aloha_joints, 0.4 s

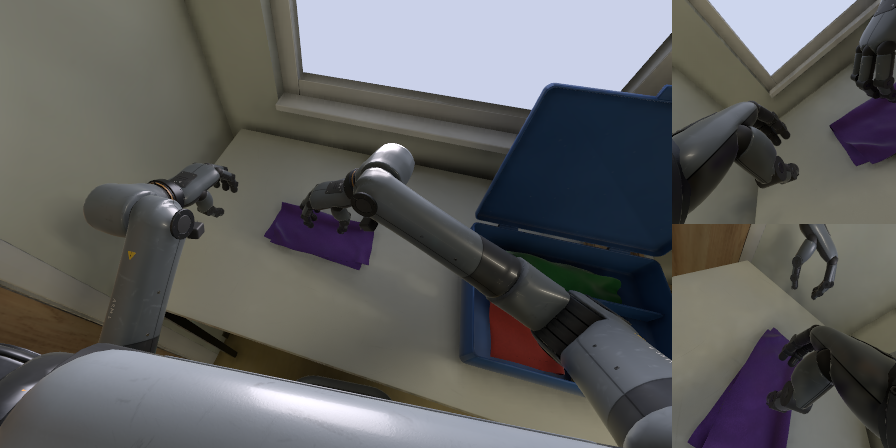R joints 37 24 -52 107 54 -67 -13, 471 96 862, 0 3 -100, 16 99 3, 52, tips 17 12 124, 27 81 125, 6 81 124, -16 81 121. L joints -20 16 6 139 23 -65 -2, 464 318 915, 30 -3 -95, -95 11 -30, 40, tips 16 -19 123, 26 -75 125, 6 -75 125, -15 -75 121. Torso joints 656. Base. Head 10 56. Camera 120 12 1398, 55 10 -83, 17 -99 0
[-0.349, 0.281, 0.103, 2.425, 0.399, -1.130, -0.039, 0.41, 0.016, -0.019, 0.123, 0.026, -0.075, 0.125, 0.006, -0.075, 0.125, -0.015, -0.075, 0.121, 0.639, 0.421, -0.906, 1.867, 0.934, -1.171, -0.223, 0.54, 0.017, 0.012, 0.124, 0.027, 0.081, 0.125, 0.006, 0.081, 0.124, -0.016, 0.081, 0.121, 0.656, 0.000, 0.000, 0.000, 0.173, 0.978]

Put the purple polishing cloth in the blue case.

[-0.349, 0.281, 0.103, 2.425, 0.401, -1.129, -0.039, 0.42, 0.016, -0.019, 0.123, 0.026, -0.075, 0.125, 0.006, -0.076, 0.125, -0.015, -0.075, 0.121, 0.653, 0.370, -0.952, 1.786, 0.905, -1.140, -0.236, 0.54, 0.017, 0.012, 0.124, 0.026, 0.080, 0.125, 0.006, 0.081, 0.124, -0.016, 0.081, 0.121, 0.656, 0.000, 0.000, 0.000, 0.172, 0.978]
